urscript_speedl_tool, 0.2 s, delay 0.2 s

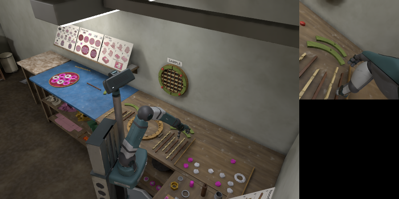R 262 1293 1273, 0 100 0, 79 0 61, 80, tips 15 -1 124, 24 94 126, 7 95 125. Base. Camera 1393, -1 59 81, 100 1 0

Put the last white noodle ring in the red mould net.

speedl(in_tool([-0.137, 0.026, 0.005, 0.00, 0.00, 0.25]), a=5)
rq_move(43)
set_thumb([0.000, 0.000, 0.000])
set_index([0.000, 0.000, 0.000])
set_middle([0.000, 0.000, 0.000])
set_base([0.000, 0.000, 0.00])
